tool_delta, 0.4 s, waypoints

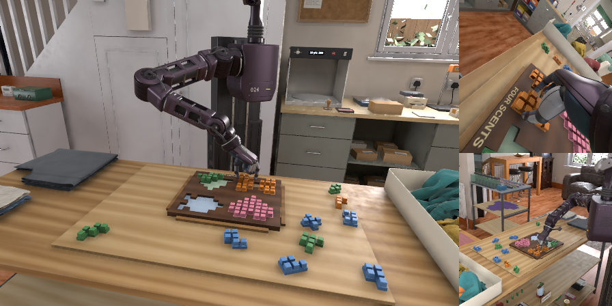R 70 400 814, 1 100 1, 98 -1 -18, 29, tips 12 10 104, 13 66 105, 5 37 53, -8 34 48, -18 34 44. Base. Camera 444, 1 36 93, 100 -3 0

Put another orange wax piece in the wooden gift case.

R500499509500500500484t500513498i501488498m500500500r500500500l500500500 B500500500
